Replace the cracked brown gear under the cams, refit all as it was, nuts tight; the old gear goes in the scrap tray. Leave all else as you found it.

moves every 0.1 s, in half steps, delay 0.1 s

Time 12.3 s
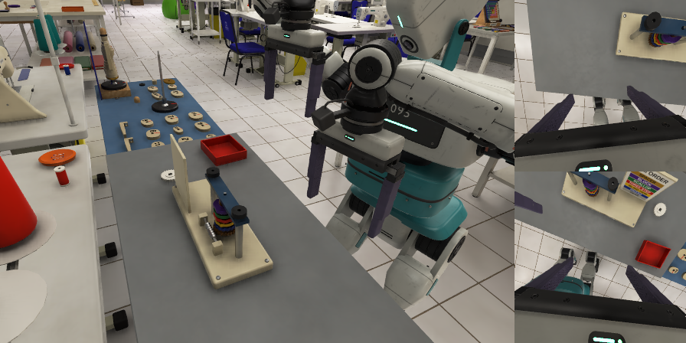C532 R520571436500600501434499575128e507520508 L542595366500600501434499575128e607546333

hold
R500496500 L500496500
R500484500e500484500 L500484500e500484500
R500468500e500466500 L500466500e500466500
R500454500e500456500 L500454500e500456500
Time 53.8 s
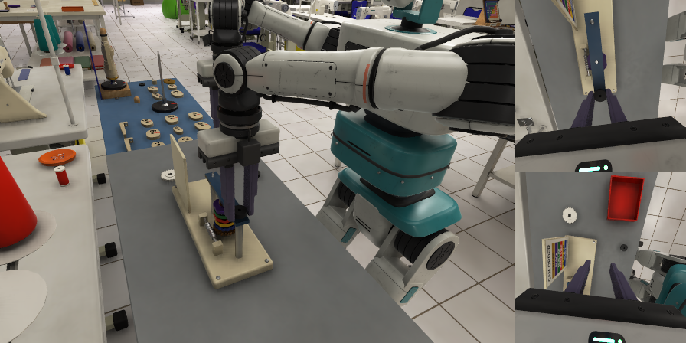C532 R483589434500600500589500545047e485524509 L495599367500600500586500551028e558522328

hold
L500500500500500500500
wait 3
L499500502500508500512
L498498504500520500500
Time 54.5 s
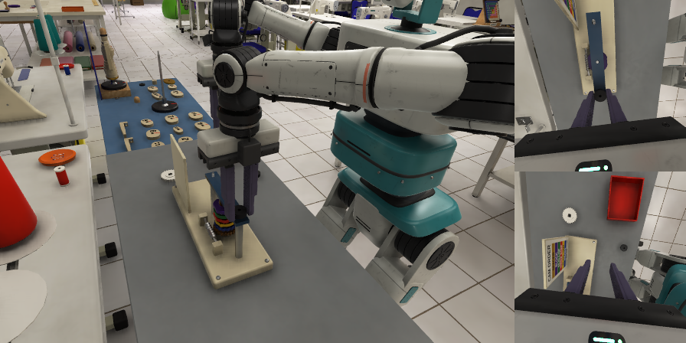C532 R483589434500600500589500545047e485524509 L495599367500600500586500551028e558522328

L498498504502554501500
L498498504502590501500
L500500500500606500500
L500502500498608499500
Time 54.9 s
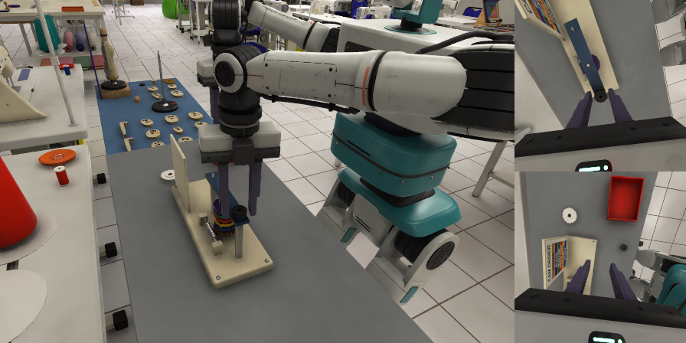C532 R483589434500600500589500545047e485524509 L495599368500600500600500504040e557525327

L500500500498610499500
L500500500500610500500
L500500500501608498500
L501500498501608498500
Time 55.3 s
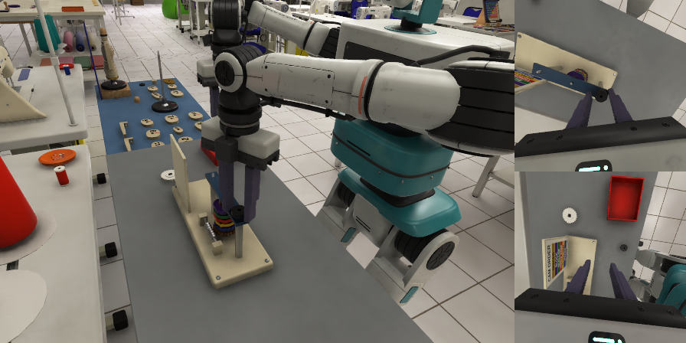C532 R483589434500600500589500545047e485524509 L495599368500600500571500430040e557528326

L500500500500610500500
L500500500500610500500e501504498
L500500500500610500500
L500500500500610500500
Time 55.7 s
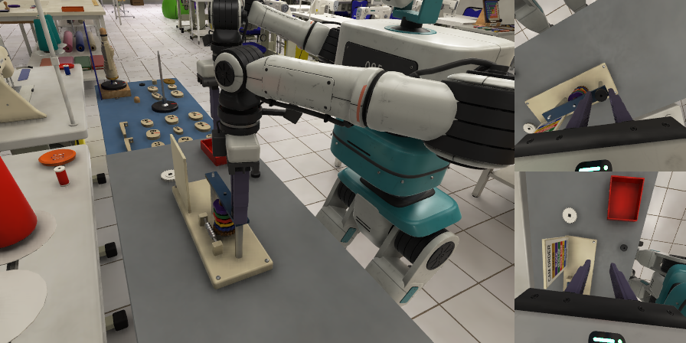C532 R483589434500600500589500545047e485524509 L495599368500600500497500400040e557530326

L500502500500608500500
L500500500501608498500
L500500500499610497500
L500500500498610499500
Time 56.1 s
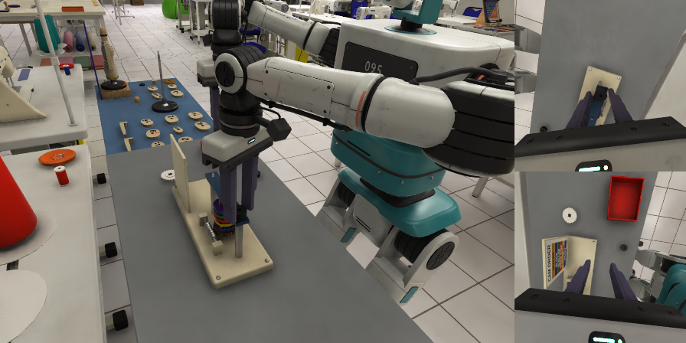C532 R483589434500600500589500545047e485524509 L495599368500600500425500434040e556533326

L500500500500610500500
L500500500500608500500
L500500500501608498500e500502500
L500500500501610498500
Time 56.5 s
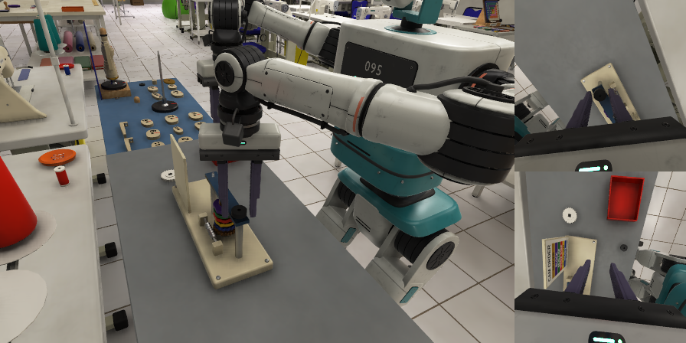C532 R483589434500600500589500545047e485524509 L495599368500600500400500510040e556534325

L500500500500610500500
L500500500500610500500
L500500500498610499500
L499500502498608499500
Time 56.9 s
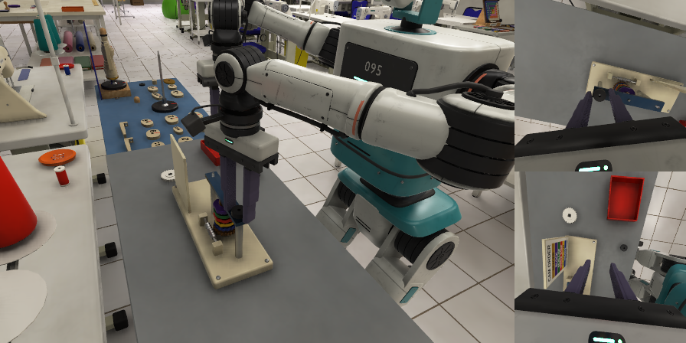C532 R483589434500600500589500545047e485524509 L495599368500600500432500573040e556536325

L500500500500608500500
L500500500501602498460
L500500500500570500500
L500500500500526500500
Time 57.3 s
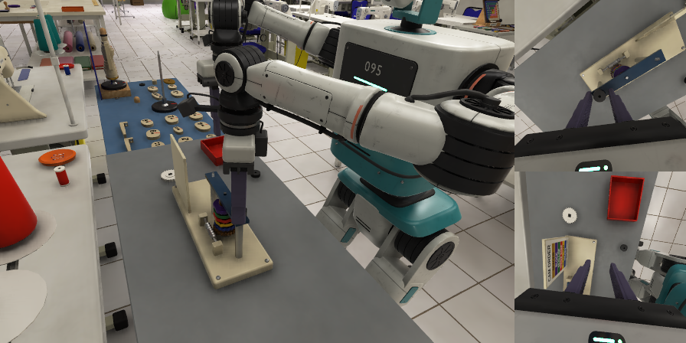C532 R483589434500600500589500545047e485524509 L495599368500600500512500599040e556538325

L500500500500464500500
L500500500500414500500e499490502
L500500504500394500500
L500500504500388500500
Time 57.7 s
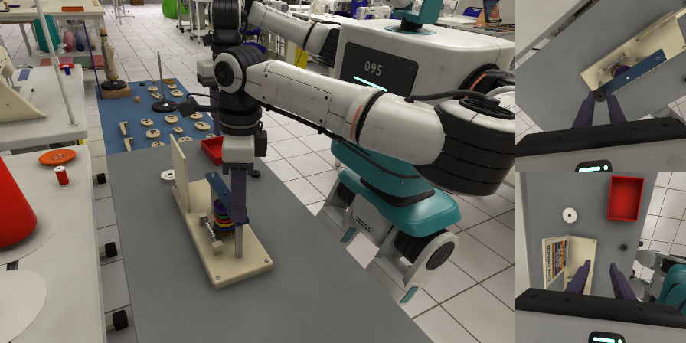C532 R483589434500600500589500545047e485524509 L495599367500600500487500599027e556537325

L500500504499388502500
L500500504499388502500
L500500504501388503500e502486501
L500500504501388503500
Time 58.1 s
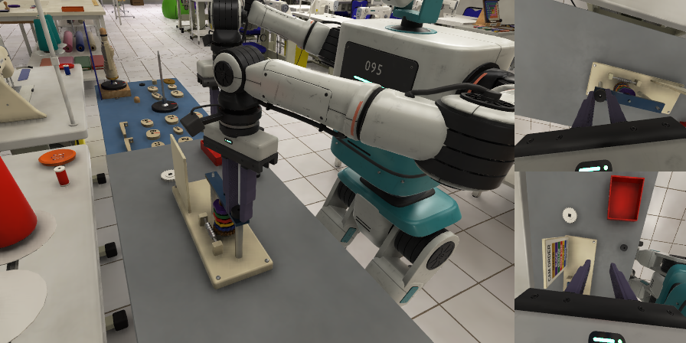C532 R483589434500600500589500545047e485524509 L495599367500600500418501557027e556536325

L500500504501388503500
L500500504501388503500
L499500506501388503500
L497500505499388502500
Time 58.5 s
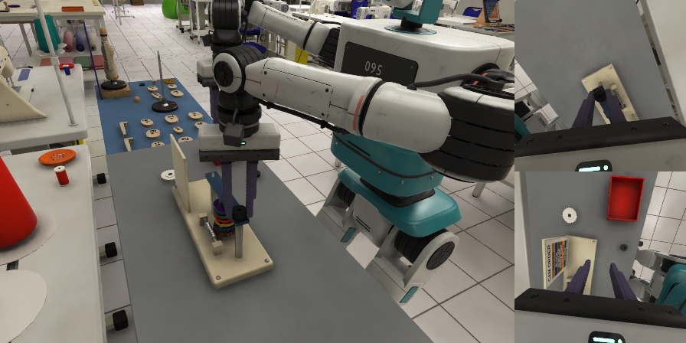C532 R483589434500600500589500545047e485524509 L495599367501600500406501467027e556533325

L497500505499388502500
L498500504498388504500
L498500504498388504500e504484500
L498500504498386504500
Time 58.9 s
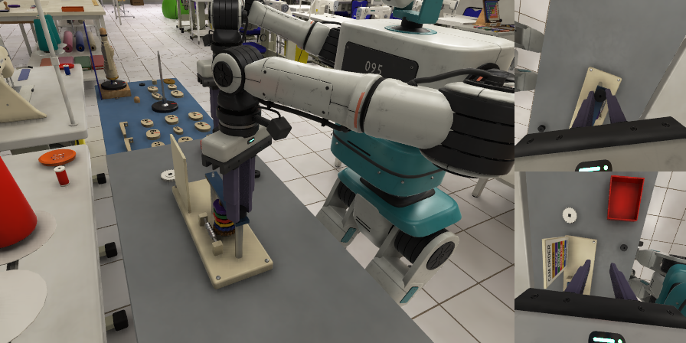C532 R483589434500600500589500545047e485524509 L495599367501600500461500408027e557531326

L498500504498386504500
L498500504499388502500
L498500504499388502500
L498500504499388502500e502480505
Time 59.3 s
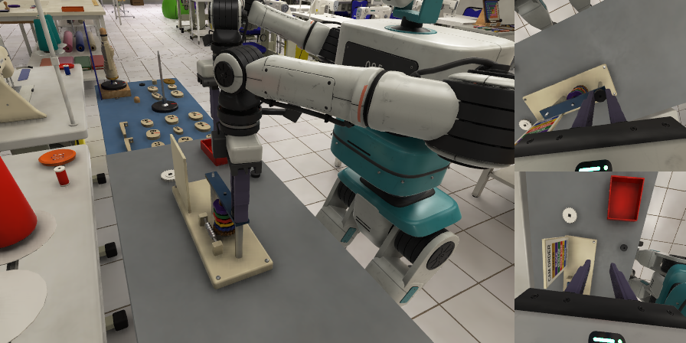C532 R483589434500600500589500545047e485524509 L495599368501600500533500406027e557530326

L498500504499388502500
L498500504499388502500
L499500502497388501500
L499500502497388501500
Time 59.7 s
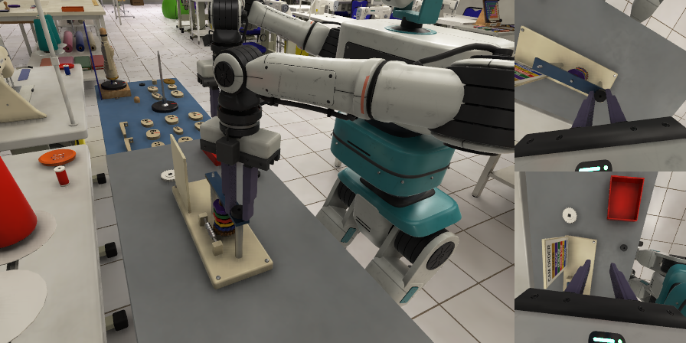C532 R483589434500600500589500545047e485524509 L495599368500600501592500462027e557526327

L499500502499388502500
L499500502499396502500
L499500502499434502500
hold
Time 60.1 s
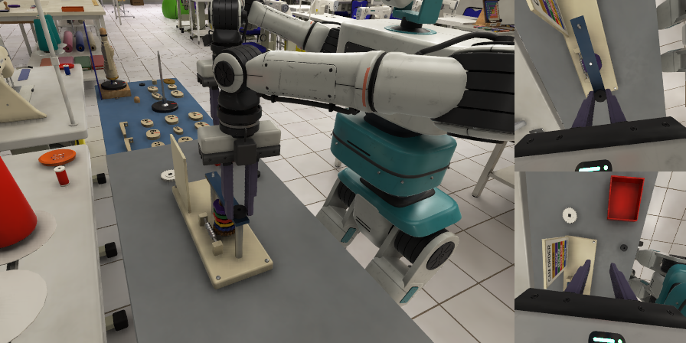C532 R483589434500600500589500545047e485524509 L495599368500600500588500547027e558523328

hold
hold
L499500502499506502513
L499500502499518502500
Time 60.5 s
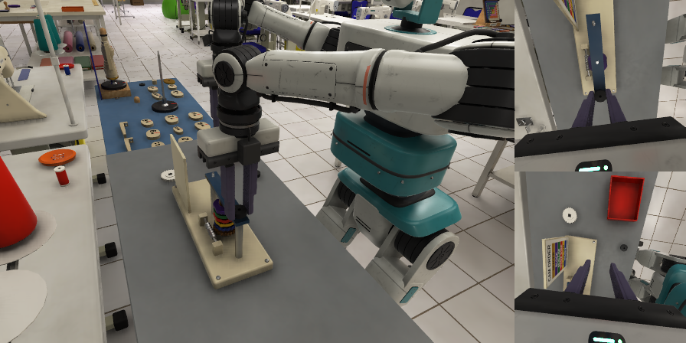C532 R483589434500600500589500545047e485524509 L495599368500600500587500550027e558523328

L499500502500554500500
L499500502500592500500
L500500500499608502500
L501500498499610502500
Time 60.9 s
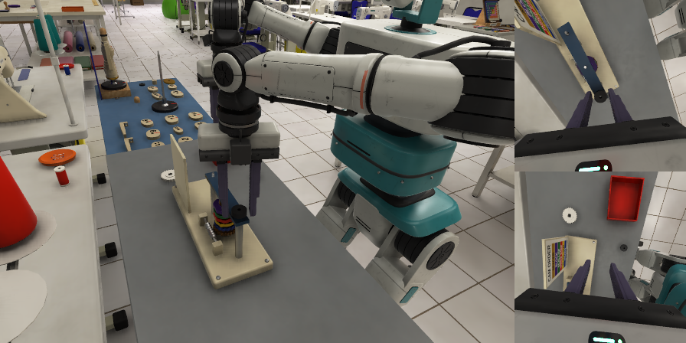C532 R483589434500600500589500545047e485524509 L495599368500600500600500494040e557526327

L501500498498610499500e498506499
L498500499500608500500
L500500500500608500500
L500502500500610500500
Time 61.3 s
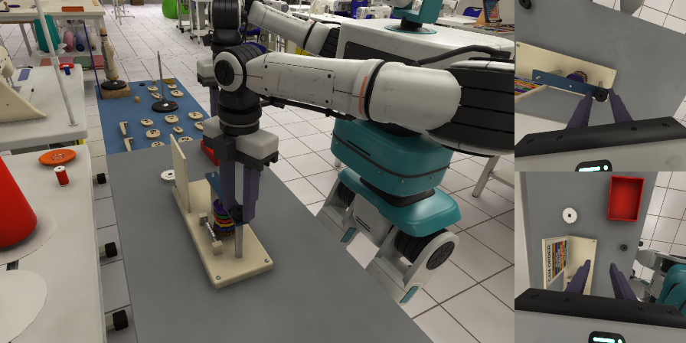C532 R483589434500600500589500545047e485524509 L495599368500600500564500423040e557528326

L500500500500610500500
L500500500501608498500
L500500500500608500500
L500502500500610500500
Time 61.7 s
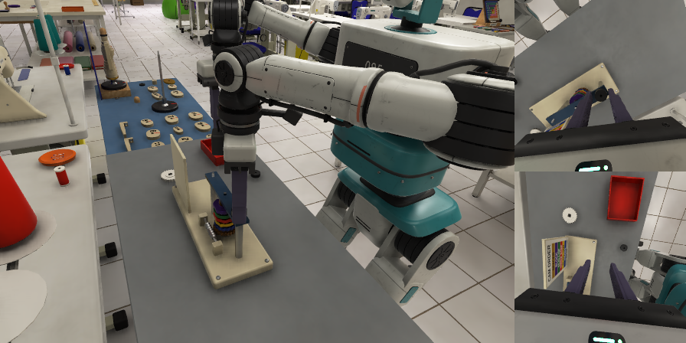C532 R483589434500600500589500545047e485524509 L495599368500600500487500401040e557531326

L500500500500610500500
L500500500498610499500
L500500500498610499500e496502503
L499500502501608498500
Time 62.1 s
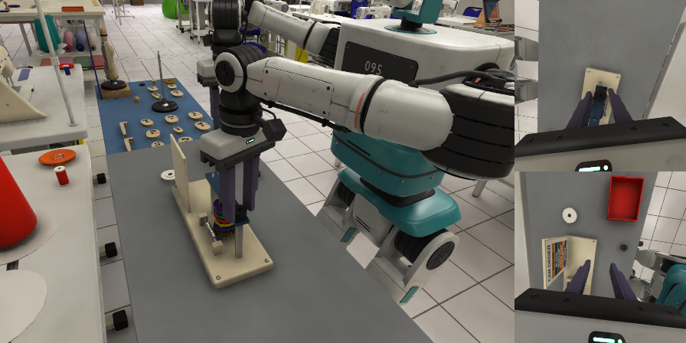C532 R483589434500600500589500545047e485524509 L495599368500600499418499442040e557533325

L500500500501608498500
L500502500500610500500
L500500500500610500500
L500500500500608500500
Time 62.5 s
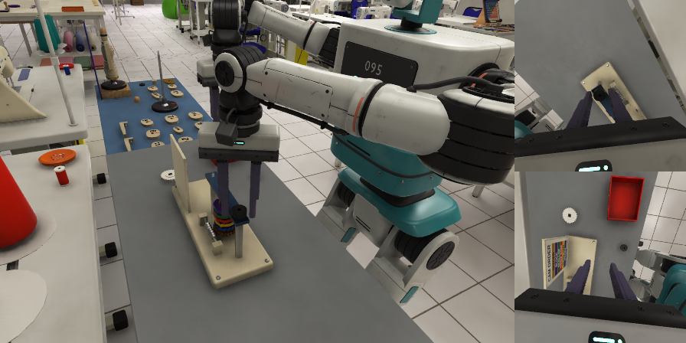C532 R483589434500600500589500545047e485524509 L495599368500600500402500521040e556535325

L500500500499608497500
L500500500499610497500
L500500500500610500500
L501502498500610500500e500498500
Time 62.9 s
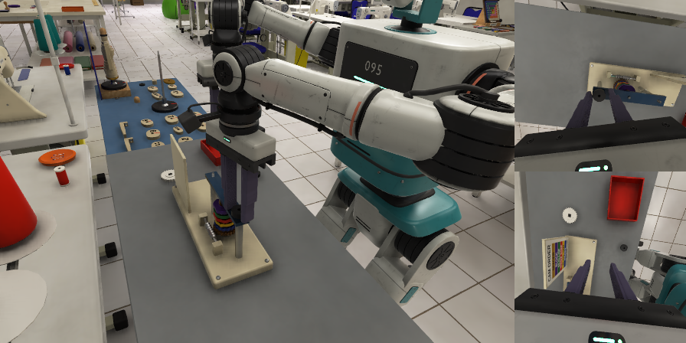C532 R483589434500600500589500545047e485524509 L495599368500600500448500586040e556537325

L500500500500610500500
L499500502500602500460
L500500500500568500500
hold
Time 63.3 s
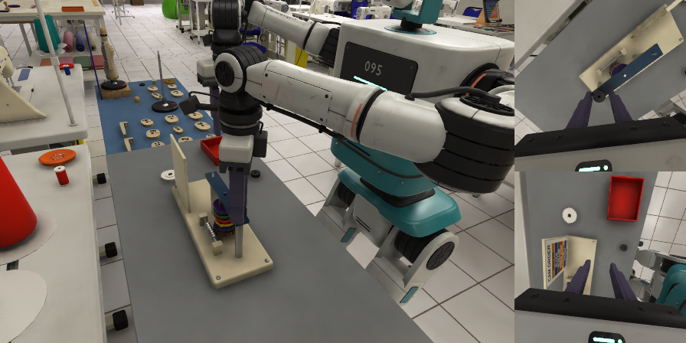C532 R483589434500600500589500545047e485524509 L495599368500600500515500599040e556537325

L500500500500466500500
L500500500500414500500
L501500503500392500500
L501500503500388500500
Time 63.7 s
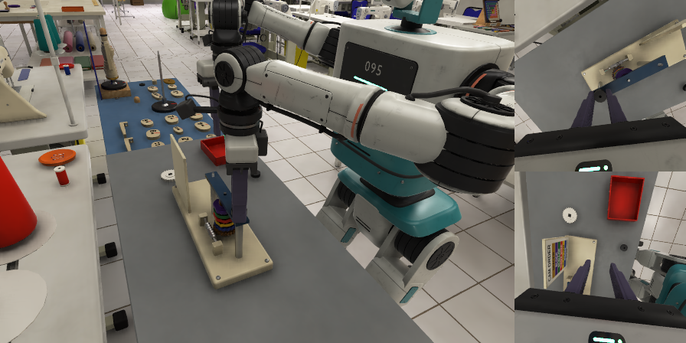C532 R483589434500600500589500545047e485524509 L495599367500600500467500594028e556536325

L500500504500388500500
L500500504500386500500
L500500504502386501500e502486501
L500500504501388503500
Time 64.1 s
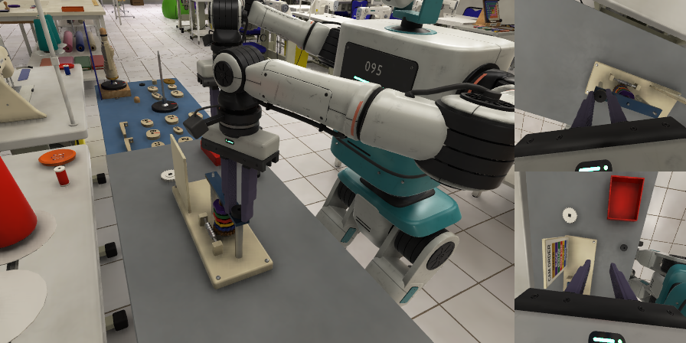C532 R483589434500600500589500545047e485524509 L495599367500600500408501538028e556535325

L500500504501388503500
L499500506501388503500
L499500506501388503500
L497500505501388503500
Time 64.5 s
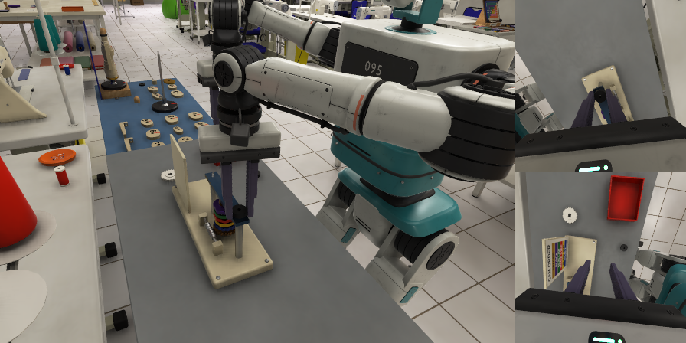C532 R483589434500600500589500545047e485524509 L495599367501600500410500457028e556533326

L497500505501386503500
L497500505499386502500
L498500504499388502500
L498500504498388504500e504484500
